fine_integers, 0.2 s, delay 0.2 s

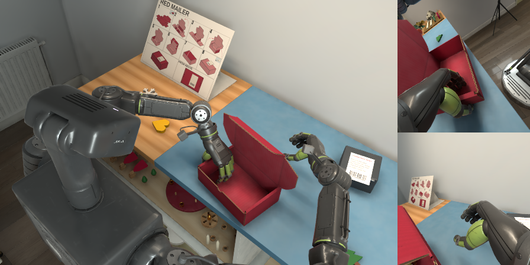R 631 -129 1015, 0 76 -65, 95 20 23, 45, tips 16 17 125, 21 77 126, 4 77 125, -13 77 122, -28 79 109. L 471 49 881, -13 7 -99, 0 100 7, 49, tips 15 -15 124, 21 -78 125, 4 -79 125, -13 -78 121, -28 -80 109. Base. Camera -141 -454 1893, 51 47 -72, 68 -74 0
63086,-12924,101500,-14636,-19991,-9167,4478,1609,1676,12458,2112,7654,12551,425,7655,12547,-1269,7733,12208,-2780,7930,10903,47125,4852,88149,22,-30087,-1125,4854,1539,-1487,12447,2114,-7768,12535,396,-7913,12531,-1281,-7843,12142,-2761,-8003,10902,0,0,0

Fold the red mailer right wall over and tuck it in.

64769,-20026,101467,-14608,-19981,-9280,4505,1610,1645,12458,2108,7620,12525,428,7672,12551,-1272,7717,12205,-2787,7930,10887,46962,5495,94188,378,-29655,-712,4496,1469,-1650,12441,2117,-7743,12533,383,-7692,12540,-1304,-7876,12140,-2767,-8025,10900,8,4,0
